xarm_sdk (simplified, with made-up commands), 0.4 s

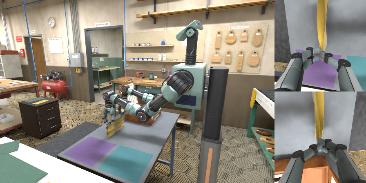R 625 -106 929, 11 9 -99, 99 3 11, 0, tips 0 -2 142, 12 1 145, -12 8 146. L 622 105 928, 12 -6 -99, -99 -2 -12, 0, tips 0 6 143, 12 -7 145, -12 -6 144. Base. Camera -59 1002 1458, 42 -88 -24, -90 -43 0
right.set_servo_cartesian([624.8, -106.0, 928.6, 173.6, -5.1, 92.3])
right.set_gripper_position(0)
right.move_thumb(0.0, -2.5, 142.3)
right.move_index(11.5, 1.1, 144.6)
right.move_middle(-11.5, 7.6, 146.0)
left.set_servo_cartesian([621.8, 105.2, 928.3, -173.4, -3.4, -89.5])
left.set_gripper_position(0)
left.move_thumb(0.0, 6.2, 142.9)
left.move_index(11.5, -7.2, 145.0)
left.move_middle(-11.5, -6.3, 144.5)
base.move(0.0, 0.0, 0.0)

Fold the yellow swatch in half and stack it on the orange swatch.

right.set_servo_cartesian([631.3, -108.9, 953.0, 172.1, -5.6, 92.0])
right.move_thumb(0.0, 2.8, 139.9)
right.move_index(11.5, -4.7, 141.6)
right.move_middle(-11.5, -1.2, 142.0)
left.set_servo_cartesian([628.9, 106.1, 952.4, -171.7, -4.5, -90.2])
left.move_thumb(0.0, 0.3, 139.8)
left.move_index(11.5, -0.5, 142.0)
left.move_middle(-11.5, -1.5, 142.3)
base.move(0.1, 0.0, 0.0)
